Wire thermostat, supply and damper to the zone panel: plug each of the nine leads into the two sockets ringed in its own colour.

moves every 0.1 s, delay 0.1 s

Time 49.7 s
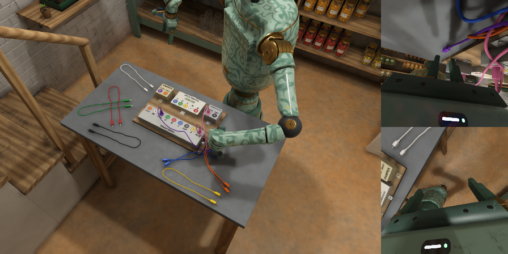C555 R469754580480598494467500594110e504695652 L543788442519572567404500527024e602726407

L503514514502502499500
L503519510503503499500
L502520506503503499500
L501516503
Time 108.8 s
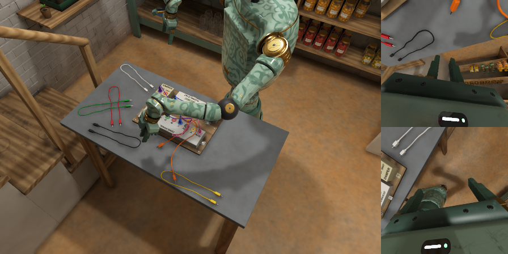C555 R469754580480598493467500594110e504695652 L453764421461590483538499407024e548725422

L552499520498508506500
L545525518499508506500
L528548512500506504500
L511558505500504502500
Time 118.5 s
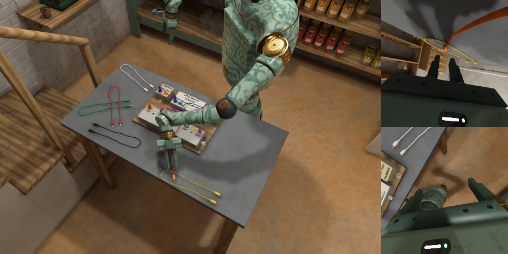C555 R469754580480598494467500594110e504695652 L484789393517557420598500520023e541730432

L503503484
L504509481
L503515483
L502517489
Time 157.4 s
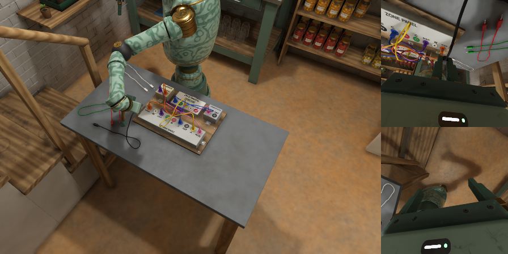C555 R391754650480598497483499599110e437695715 L448760457522586547410499544011e425717503

L568498506487525508500e516551518
L567499505487524509500e521547508
L566499504487522510500e524538498
L567500504487521512500e524529486
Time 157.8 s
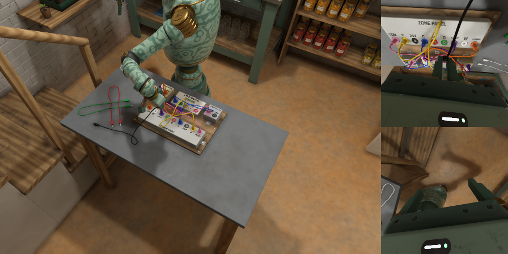C555 R391754650480598497483500599110e437695715 L473760460522594525428499569011e430732507

L566500504487520514500e523517472
L565501504487518516500e523504455
L564502504488517518500e528487435
L564503504488516520500e541471419
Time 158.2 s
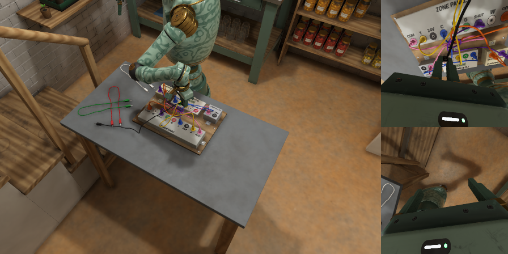C555 R391754650480598497483500599110e438695715 L500761463503600504449498586011e440739496

L562506504488514521500e561459413
L558508504489512523500e582455420
L551513504490511525500e594460439
L543519504491509527500e599467461
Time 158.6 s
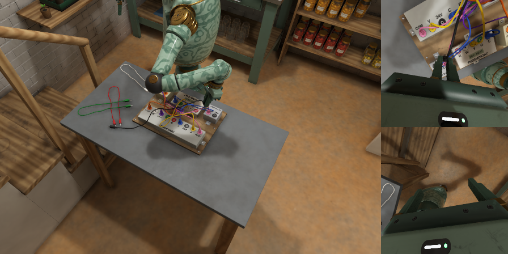C555 R392754650480598497483500599110e438695715 L526766466463592490469498595011e476719456

L531521499491506523500e585465478
L518523497494503511500e554462488
L509520500e526474495
L504512502501501497500e510490499
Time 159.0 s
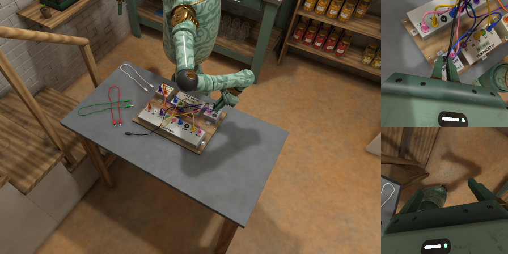C555 R392754650480598497483500599110e438695715 L534775466443581485474500597011e502706450

hold
hold
hold
hold
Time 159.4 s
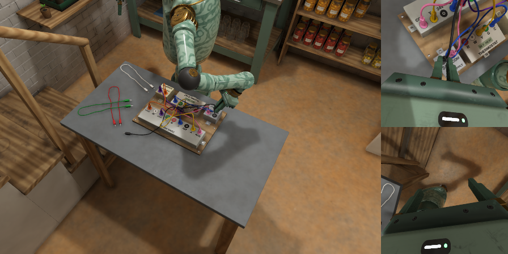C555 R392754650479598497483500599110e438695715 L534776467445582486475500597011e502705450

L501504498499500500500e506495500
L501509497e510492500
L501510498499500501500
L501507500
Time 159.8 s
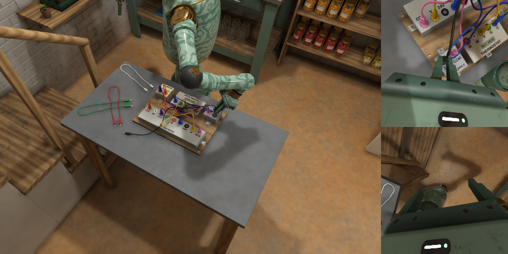C555 R392754650480598497483500599110e437695715 L535779466444581485475501597011e505703450

L500506500
L500508500
L501513500
L500517499
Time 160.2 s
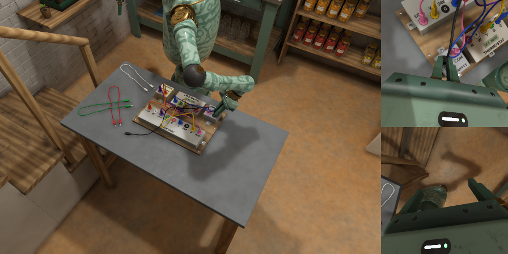C555 R391754650480598497483500599110e438695715 L535782466444581485475501597011e507701450

L500514499
L500509499
L500503499501500497500
L500498499
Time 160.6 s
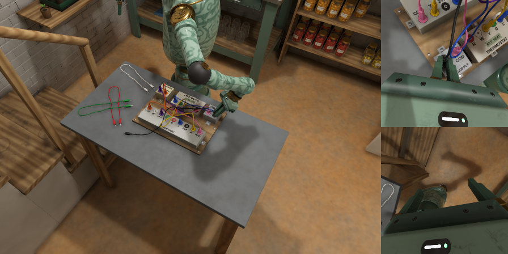C555 R391754650480598497483500599110e437695715 L535784466443581484475501597011e511699451

L500496499
hold
hold
L501496500499500501510
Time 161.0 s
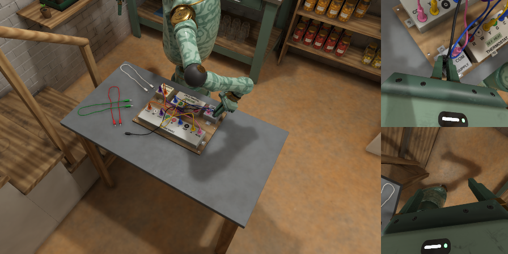C555 R392754650479598497483499599110e437695715 L535784466445582485475500597011e508700450

L501496500499500501509
hold
L500500500
L501499500
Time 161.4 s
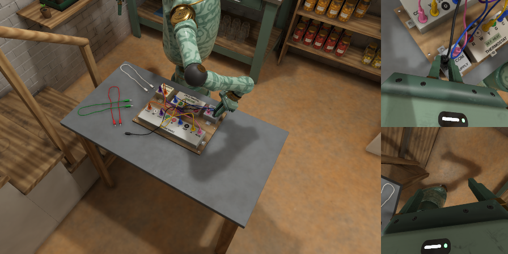C555 R392754650480598497483500599110e438695715 L535783466444582485475501597020e508700450

L506490501e503496499
L512477503e504494499
L517462505e502494499
L519450506
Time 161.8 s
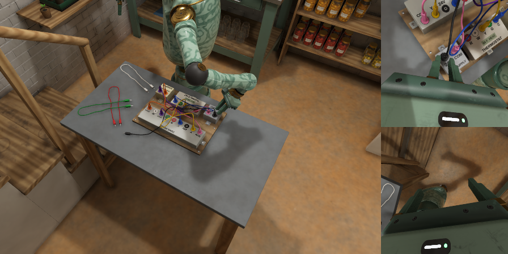C555 R392754650480598497483499599110e437695715 L539774467445582485475501597020e509698450

L518444505
L516445504
L512456503
L507471502
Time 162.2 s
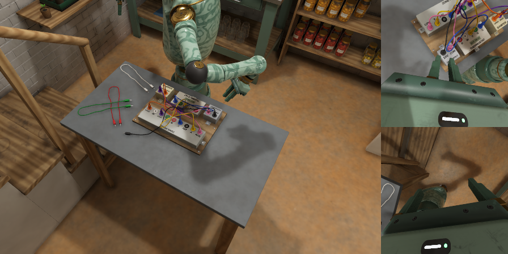C555 R392754650480598497483499599110e437695715 L545754469445582485475501597020e509697450

L503485501
hold
hold
hold
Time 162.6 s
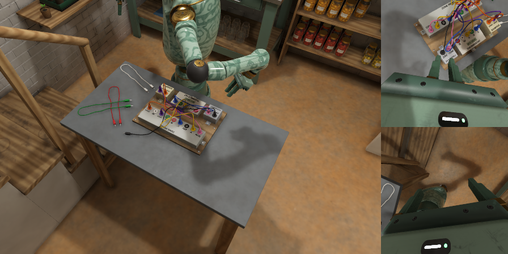C555 R392754650480598497483500599110e438695715 L547748469444582485475501597020e511695450

hold
hold
L500501501
hold
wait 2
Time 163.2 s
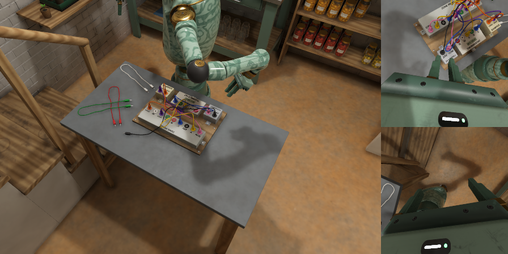C555 R392754650480598497483500599110e438695715 L547748469444582485475501597020e511695450

hold
L501499499500500499500
L502497497499501497500
L504495494498502495500
L505494491497503494500
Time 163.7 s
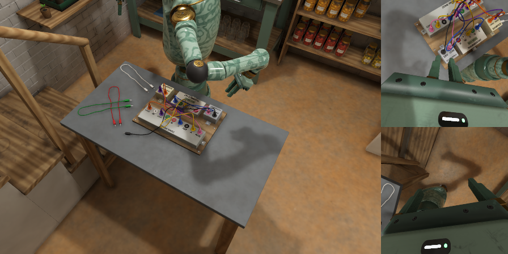C555 R392754650480598497483500599110e438695715 L547747468447584484477503597020e509695450

L507492489497504492500
L508490487496505490500
L508488484495506487500
L508487481494508486500
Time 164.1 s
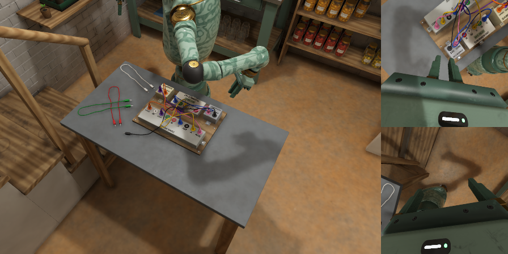C555 R392754650479598497483500599110e438695715 L550744463457589483483510598020e506696450

L508484479494509484500
L507482476494510483500
L505481474493512482500
L503479471493514480500e478516502
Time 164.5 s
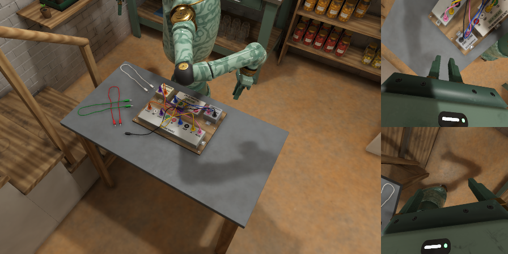C555 R392754650480598497483499599110e437695715 L553737454477595481501520598020e498698449

L500478469493516479500
L496479467493518478500
L491479465493520477500
L486481465494522477500e479531509
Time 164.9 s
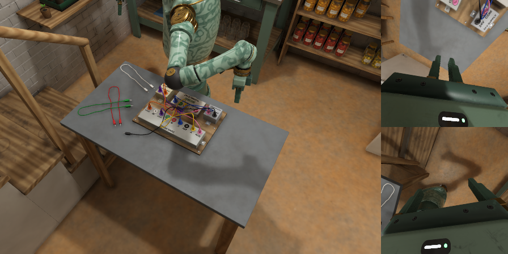C555 R392754650479598497483499599110e438695715 L553728440502597474532524592020e488705450

L480484464495523477500e482537512
L475488464496525477500e485540515
L470494466497528476500e489542519
L465502468499530476500e493546523
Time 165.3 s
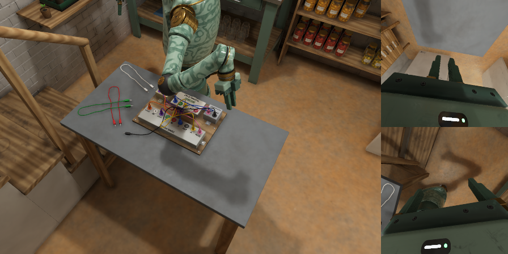C555 R392754650480598497483499599110e438695715 L542722423526589462573507568020e479724457

L461511472502531477500e500548527
L459521477504532479500e507549530
L459531483507533479500e514549535
L458529488505532480500e522544535
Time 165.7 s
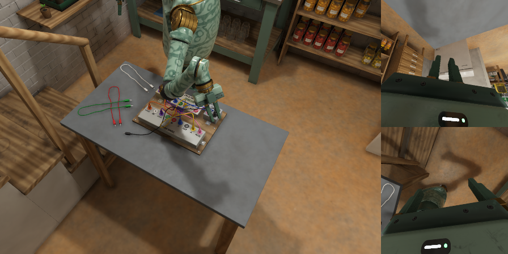C555 R391754650480598497483499599110e437695715 L526730413535582454593476528020e481745470

L454495486493524481500e527528523
L446454484478515485500e526508504
L434434489470512489500e523496492
L419437497469515495500e521491488
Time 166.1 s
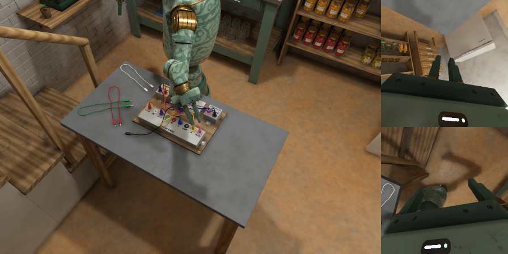C555 R392754650480598497483499599110e437695715 L507721408538563432590457511020e489752476

L397449502471523508500e520485484
L381466508481532525500e517478479
L386487517496532536500e514476479
L416507519509520539500e513481485
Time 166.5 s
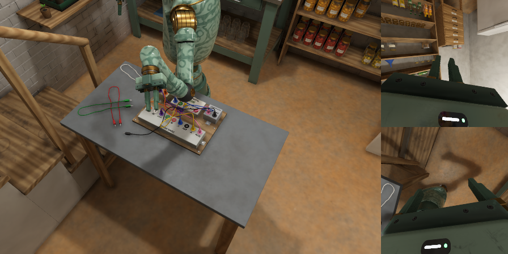C555 R391754650480598497483499599110e437695715 L463704409500539408597476490020e497746469

L450521513519505539500e513489492
L472528507524495539500e513495497
L481528505527489538500e512497498
L484528506530486536500e511497498
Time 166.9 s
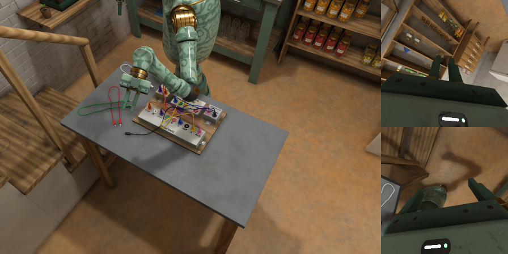C555 R392754650480598497483500599110e437695715 L441716414469555422591541493020e503741465

L486528508532483534500e511496499
L488528510533480531500e511496499
L490526512534478529500e511496499
L491525513535477527500e511496499
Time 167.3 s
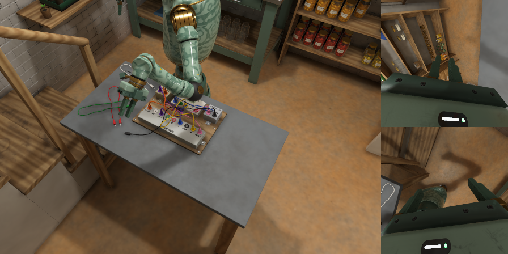C555 R392754650480598497483500599110e438695715 L436728418458570441557570542020e508739465

L493524513536475525500e511496499
L495522514537473522500e510495499
L496519515538471520500e510495499
L496516515538470518500e509495499
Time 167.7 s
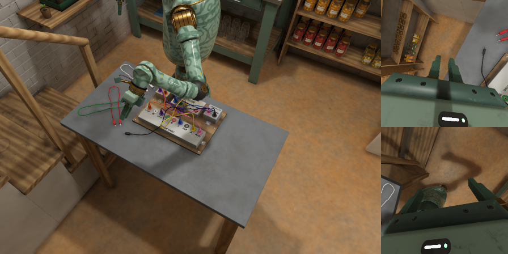C555 R391754650480598497483500599110e438695715 L433737424451579464509546588020e512738465

L497515516538470515500e509495499
L498513515538470512500e509495499
L499510514537469510500e509495499
L499508514537469508500e508495499
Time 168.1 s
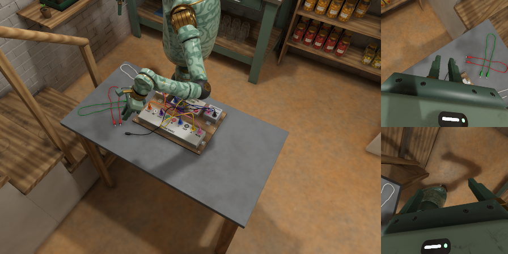C555 R392754650480598497483500599110e438695715 L432743430446583486462491592020e516736464

L499506514537470507500e508495499
L499505513536470505500e508495499
L500503511535471503500e507495499
L500501510534472501500e506495499
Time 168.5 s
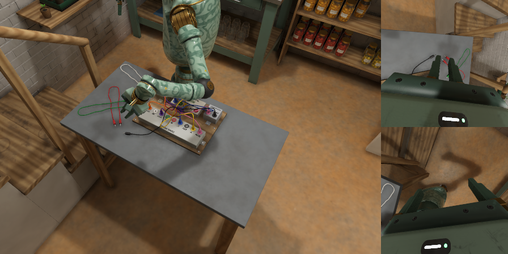C555 R392754650480598497483500599110e438695715 L431745435441581504432447550020e520734464

L500499510533474500500e506495499
L500498509532475499500e505496500
L501498508532475498500e505496500
L501497506530476497500e505496500
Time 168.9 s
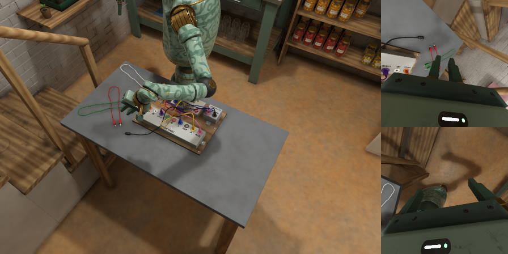C555 R391754650479598497483500599110e438695715 L431744439437575519423437493020e522732464

L501497505528479497500
L500496504527480497500
L500496504526481496500
L500495503524483496500e503497499
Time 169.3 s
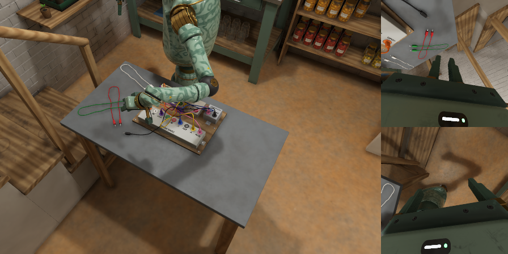C555 R392754650480598497483500599110e438695715 L431743441433569528430453447020e524729464

L500495502522485496500e501500500
L500496502520487496500
L501496501518488496500
L501496501516489497500
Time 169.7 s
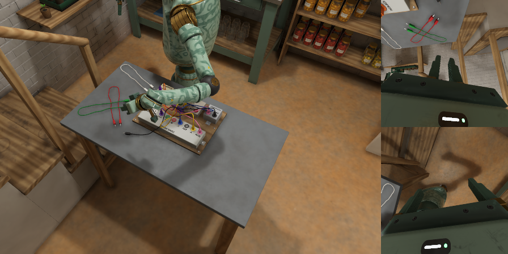C555 R391754650480598497483500599110e438695715 L431741442430563534441477423020e525728463

L500496501514491497500
L500497501512492497500e501500500
L500497500510493498500
L500497500508495499500
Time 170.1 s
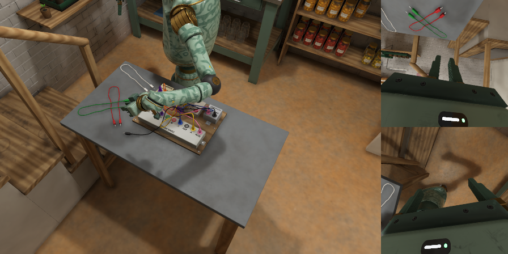C555 R391754650480598497483499599110e437695715 L431740442428559537451494413020e526728463

L501498500506497499500
L501499500503498499500
hold
hold
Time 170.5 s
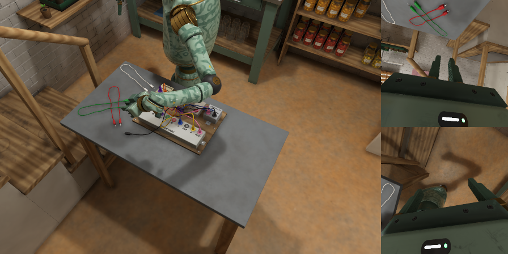C555 R392754650480598497483500599110e437695715 L431739442427557538454500411020e526727463

L500512501500500500509
L500526501
L500542500e497520511
L500554500500500500500e495526514
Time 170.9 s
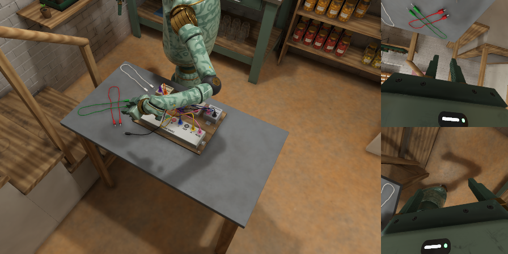C555 R392754650480598497483500599110e437695715 L431747442427557538454500411029e526729464

L500559501e493527516
L500560500e491526515
L501559500e489524515
L501558501e487523514
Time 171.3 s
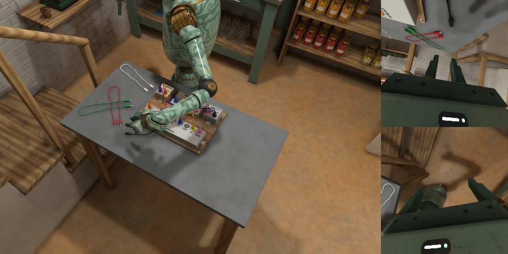C555 R392754650480598497483500599110e437695715 L431775442427557538454500411029e522743472

L500544501e488517511
L500529500
L501514500
hold
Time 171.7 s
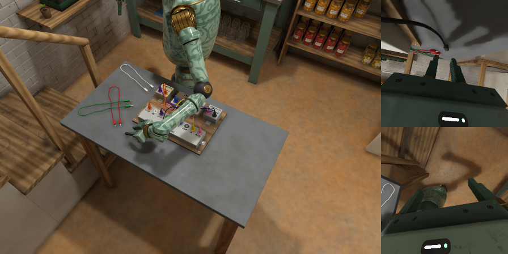C555 R391754650480598497483500599110e438695715 L431789442427557538454500411029e518748475

hold
hold
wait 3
L500499499
hold
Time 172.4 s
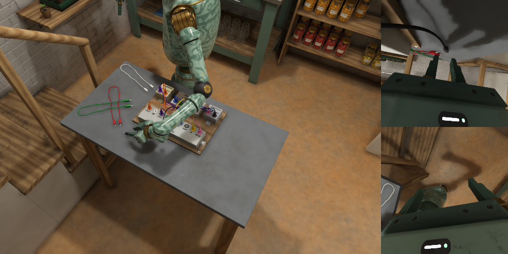C555 R392754650480598497483500599110e438695715 L431789442427557538454500411029e518748475

hold
hold
L493501504
L486503508
L483510508
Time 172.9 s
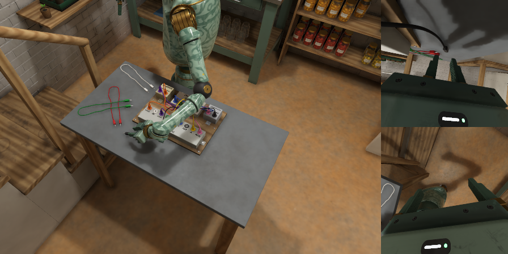C555 R392754650480598497483499599110e438695715 L429790443427557538454500411029e516749476

L485516507
L490517505
L495515503
L499511501
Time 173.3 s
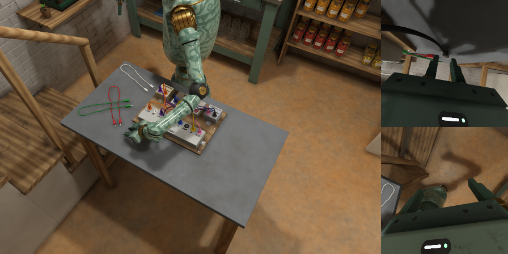C555 R391754650480598497483499599110e437695715 L423796446427557538454500411029e512752477

L500506500500500500471
hold
hold
hold
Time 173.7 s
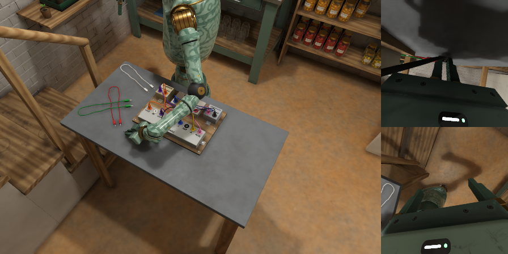C555 R392754650479598497483500599110e438695715 L423797446427557538454500411011e511752477

hold
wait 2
L500490499
L501474499
L503454499498504497500e513480484
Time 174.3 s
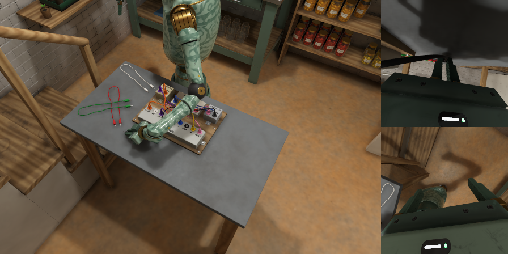C555 R391754650480598497483499599110e437695715 L423795446427557538454500411011e513750476

L507443501497510494500e511469474
L514444502493519490500e505456465
L521454502490525487500e500449463
L528465501487528486500e498450469
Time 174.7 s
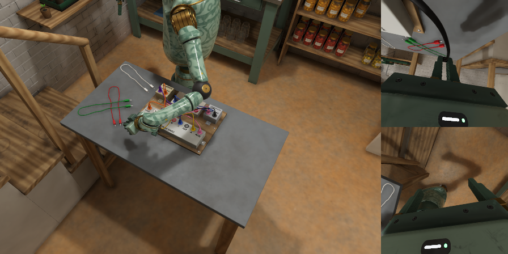C555 R392754650480598497483500599110e438695715 L427773446442568545438499421011e517734463

L533474502486529486500e499458478
L536481502484529488500
L539486502483529490500
L541490503482529492500
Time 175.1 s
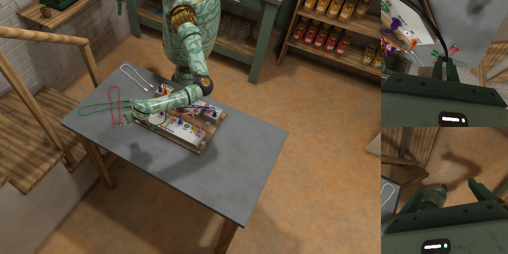C555 R391754650480598497483500599110e438695715 L441763447475586545412499452011e519720457

L543492503482529493500
L544494502481529495500
L544496502480529497500e527510515
L544499502481529500500e532518523
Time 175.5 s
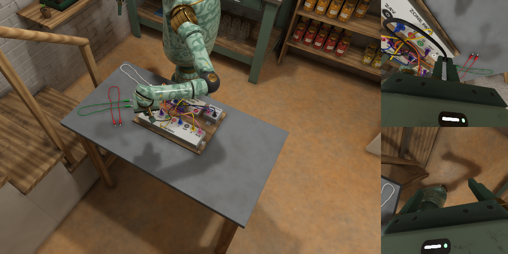C555 R391754650480598497483500599110e437695715 L459760448497597525400499492011e528721461

L544500502481529502500e537520530
L544501502481529504500e539524540
L542503503481528506500e539531552
L540505502482528508500e532539564
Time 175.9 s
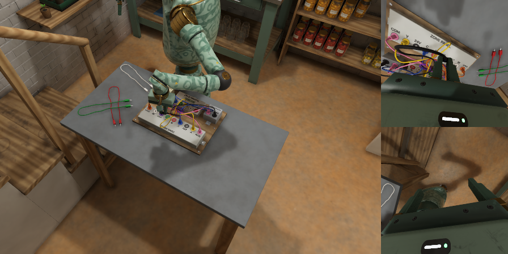C555 R391754650480598497483500599110e438695715 L476760450497600497406498534011e544732478

L538506502483528509500e520547575
L535509501484528511500e496558583
L531514501485528513500e471561582
L525524502487527514500e459550571
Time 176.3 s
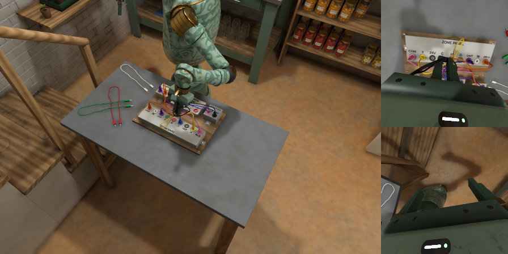C555 R392754650480598497483500599110e437695715 L492763451476595478428498569011e543754511

L519531502489525513500
L512533501493515508500
L505529501497506503500
L501517501
